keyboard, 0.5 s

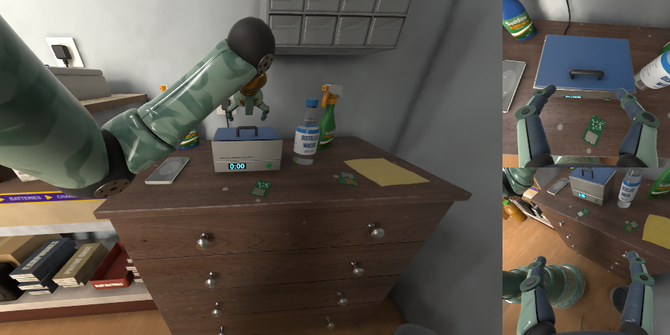R 246 -4 103, -50 64 59, 78 4 62, 83, tips 0 -50 96, 0 49 97. L -9 83 405, -5 68 73, 100 1 7, 64, tips 0 37 96, 0 -37 97. Camera 243, 0 47 88, 100 0 0

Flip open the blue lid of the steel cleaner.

L> a2 f30 w31 q1 x1
